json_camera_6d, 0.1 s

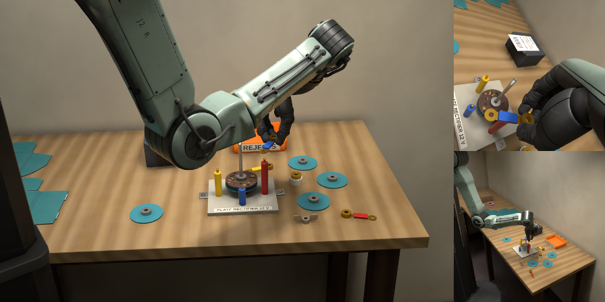R 106 -33 1157, 4 88 47, -65 -34 68, 10, tips 20 42 148, 31 72 150, 8 71 149, -14 52 68. Base. Camera 1528, -5 -88 -47
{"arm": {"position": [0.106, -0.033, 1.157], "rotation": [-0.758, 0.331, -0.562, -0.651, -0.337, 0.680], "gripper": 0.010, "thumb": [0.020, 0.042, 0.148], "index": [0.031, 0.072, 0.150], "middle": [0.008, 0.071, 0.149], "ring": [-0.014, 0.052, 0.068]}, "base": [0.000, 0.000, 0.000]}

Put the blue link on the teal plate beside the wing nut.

{"arm": {"position": [0.142, 0.001, 1.168], "rotation": [-0.757, 0.336, -0.561, -0.653, -0.331, 0.682], "gripper": 0.000, "thumb": [0.022, 0.058, 0.142], "index": [0.030, 0.063, 0.147], "middle": [0.008, 0.063, 0.146], "ring": [-0.014, 0.051, 0.068]}, "base": [0.000, 0.000, 0.000]}
